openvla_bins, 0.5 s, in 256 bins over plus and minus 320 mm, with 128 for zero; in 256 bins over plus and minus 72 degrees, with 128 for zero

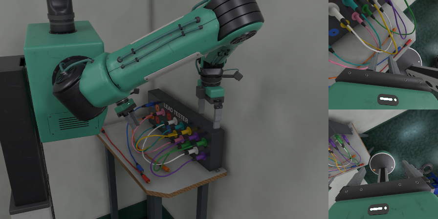R 151 26 1170, 0 91 42, 31 40 -86, 110. L -138 75 1650, 47 87 14, -38 34 -86, 30. Base. Camera 1738, 0 -91 -42

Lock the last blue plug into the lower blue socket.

128 128 128 128 128 128 255 131 173 105 126 168 137 70 128 128 128
